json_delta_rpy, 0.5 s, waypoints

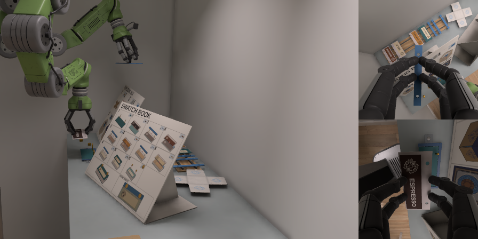R 272 15 116, 1 2 -100, 94 -35 0, 38, tips 18 -27 146, 18 26 146, -18 27 146, -18 -29 146. L 538 62 411, 26 -36 -90, -82 -58 0, 0, tips 18 7 146, 18 -6 146, -18 -10 147, -18 9 147. Base. Camera -270 -1298 496, 62 76 -22, 78 -62 6

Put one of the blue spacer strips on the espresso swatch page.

{"right": {"position": {"x": -1.8, "y": 0.6, "z": -24.1}, "rotation": {"roll": -0.9, "pitch": 0.4, "yaw": 0.3}, "grip": 0.18, "thumb": {"thumb_x": 0.0, "thumb_y": 2.3, "thumb_z": -0.4}, "index": {"index_x": 0.0, "index_y": -5.8, "index_z": -1.3}, "middle": {"middle_x": 0.0, "middle_y": -6.0, "middle_z": -1.4}, "ring": {"ring_x": 0.0, "ring_y": 8.7, "ring_z": -2.0}}, "left": {"position": {"x": -0.4, "y": 0.1, "z": -0.4}, "rotation": {"roll": 0.0, "pitch": 0.0, "yaw": 0.1}, "thumb": {"thumb_x": 0.0, "thumb_y": -2.1, "thumb_z": -0.9}, "index": {"index_x": 0.0, "index_y": 3.4, "index_z": -1.3}, "middle": {"middle_x": 0.0, "middle_y": 5.9, "middle_z": -2.2}, "ring": {"ring_x": 0.0, "ring_y": -5.9, "ring_z": -2.2}}, "base": {"forward": -0.1, "left": 0.0, "turn_left": 0.0}}
